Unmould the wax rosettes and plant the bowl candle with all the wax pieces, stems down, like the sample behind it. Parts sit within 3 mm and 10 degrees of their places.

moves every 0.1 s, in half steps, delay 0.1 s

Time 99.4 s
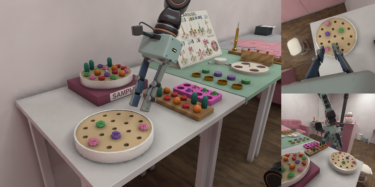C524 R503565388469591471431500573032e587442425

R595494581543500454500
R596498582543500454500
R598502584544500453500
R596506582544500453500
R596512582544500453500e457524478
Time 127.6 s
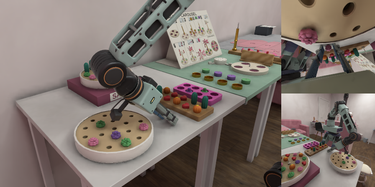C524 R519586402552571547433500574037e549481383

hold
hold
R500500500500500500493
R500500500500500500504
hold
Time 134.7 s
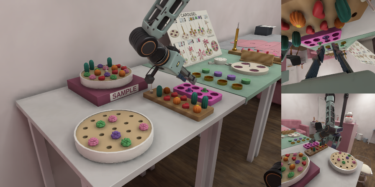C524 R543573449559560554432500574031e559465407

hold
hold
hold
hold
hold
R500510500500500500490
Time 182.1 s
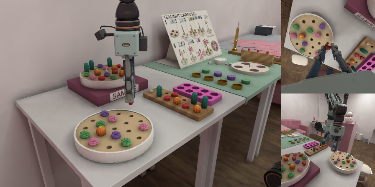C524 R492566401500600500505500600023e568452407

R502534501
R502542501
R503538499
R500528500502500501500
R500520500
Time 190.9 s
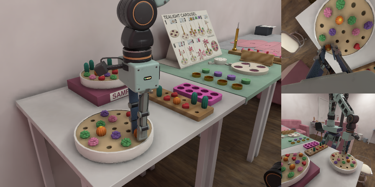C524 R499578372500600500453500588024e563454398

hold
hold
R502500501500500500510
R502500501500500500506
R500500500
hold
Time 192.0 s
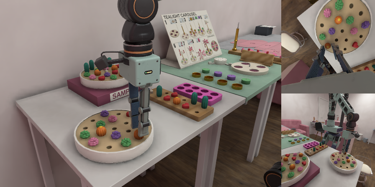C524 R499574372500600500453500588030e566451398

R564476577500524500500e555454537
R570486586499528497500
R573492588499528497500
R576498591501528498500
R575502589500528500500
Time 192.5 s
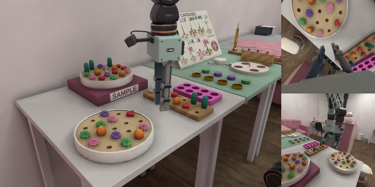C524 R517567394500600500475500597030e581438407

R569506583500528500500
R563510574499524497500
R550512561499520497500
R536514546501514498500
R524514529501510498500
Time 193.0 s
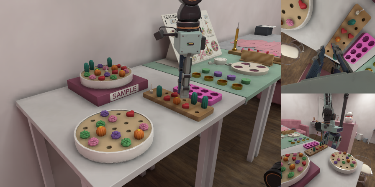C524 R533569414500600499497501600030e592433414

R513512516
R505508506
R502504501
hold
hold
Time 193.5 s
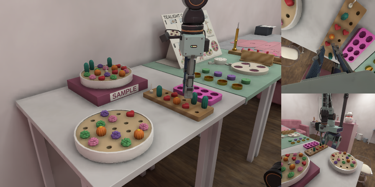C524 R538572420500600500504500600030e593433415

hold
hold
R498514499
R498528499
R500536500
R500536500
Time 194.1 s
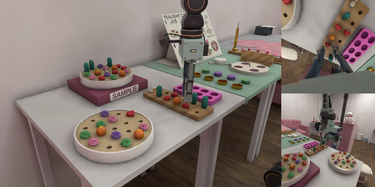C524 R538576420500600500504500600030e591435416

R501530498
R500522500
R500510500
hold
hold
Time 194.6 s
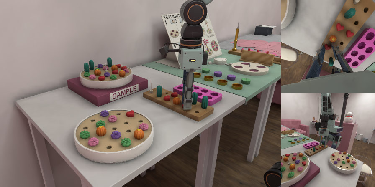C524 R538582420500600500504500600030e586438417

R500500500502500501489
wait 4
R500500500500500500495
hold
hold
R500482500
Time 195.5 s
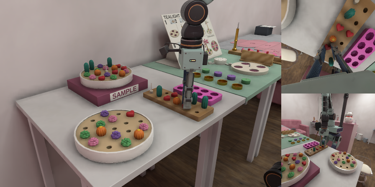C524 R538581420500600501504499600023e586438417

R496464495
R477456480
R453456463498502499500
R432460444
R421466434
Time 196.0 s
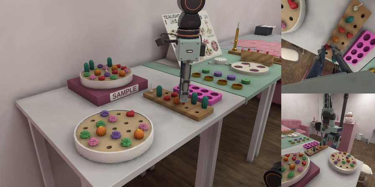C524 R533573415500600500504500600023e588435413

R415472430
R413478429
R414482427499502502500e454530476
R414486427
R422492437
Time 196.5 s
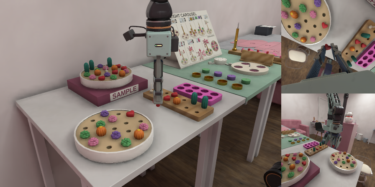C524 R510565396501600500505500600023e577441405

R432496444
R447502457
R459506467
R476508481
R490508490
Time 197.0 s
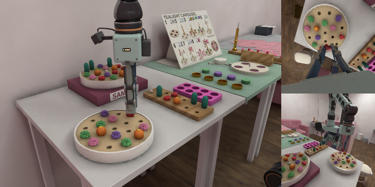C524 R494564382500600500505500600023e567450398

R497506498
hold
R500500500500502500500
hold
hold
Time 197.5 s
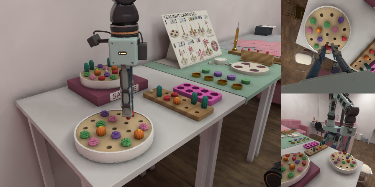C524 R491566381500600500506500600023e565451397

hold
R500516500
R499532502
R499540502
R500540500
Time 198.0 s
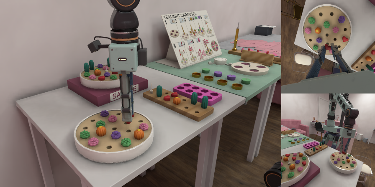C524 R491569381500600500506500600023e564453397

R500530500
R500520500
R498512499
R500510500
R500510500
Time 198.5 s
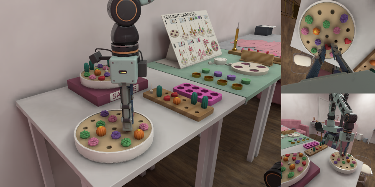C524 R491577381500600500506500600023e562457397

R500508500
hold
hold
hold
R500500500500500500510
R500500500500500500507
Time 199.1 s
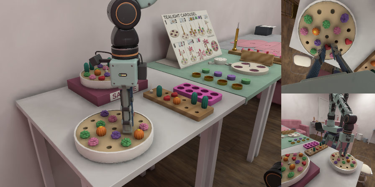C524 R491578381500600500506500600023e561457397

hold
hold
R502492501
R503476502
R514464515
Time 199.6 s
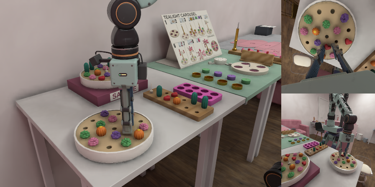C524 R491578381500600500506500600031e561457397

R533462537
R552470559
R565478575
R570484582500498500500
R572488583
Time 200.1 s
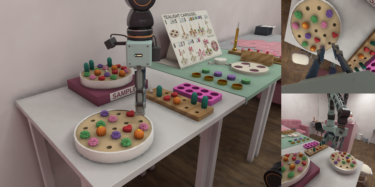C524 R500570390499600500506500600031e571446403

R574494584501498498500
R574498587e551476542
R567502579
R559506569
R551510556501498498500
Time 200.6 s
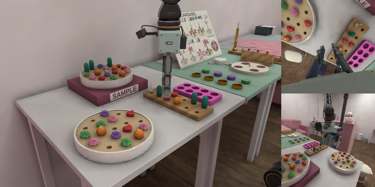C524 R521568416499600500505500600031e586438414

R537512545
R526512530
R514512515
R504508505
hold
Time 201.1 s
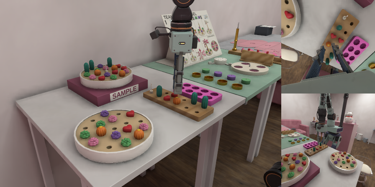C524 R531571426500600500504500600031e590437419

R500500500500500500500
hold
hold
hold
R500514500
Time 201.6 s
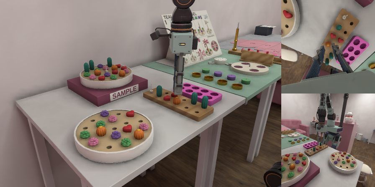C524 R531571426500600500504500600031e590437419

R500528500
R500536500
R500536500
R500530500
R500522500
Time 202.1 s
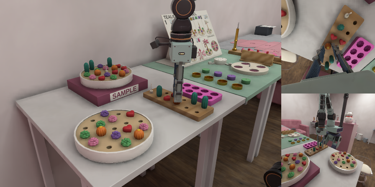C524 R531579426500600500504500600031e586440421

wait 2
R500500500
hold
R500500500500500500489
R500500500
hold
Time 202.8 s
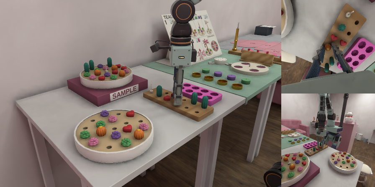C524 R531581427500600500504500600030e585442421

hold
hold
R500500500500500500495
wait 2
R500484500
R497468498
R481458482500506500500
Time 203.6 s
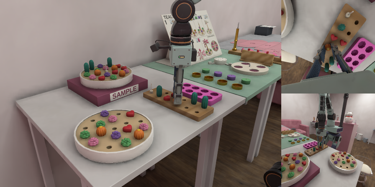C524 R531580426500600500504500600024e586441421

R459458465498510499500
R439460447498514499500
R426466438500518500500
R422474433500518500500
R422478433500518500500
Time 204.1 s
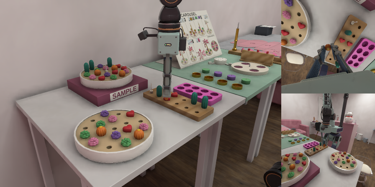C524 R521570418500600500513500599024e583439413

R421480432500520500500
R421484432500518500500
R430490440499516502500
R440496450499514502500
R452500457501512503500
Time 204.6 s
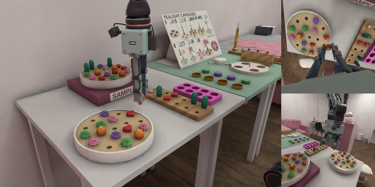C524 R499564399501600500530500596024e571447403

R464504468502510501500
R478506483
R490508493499502502500
hold
R500502500
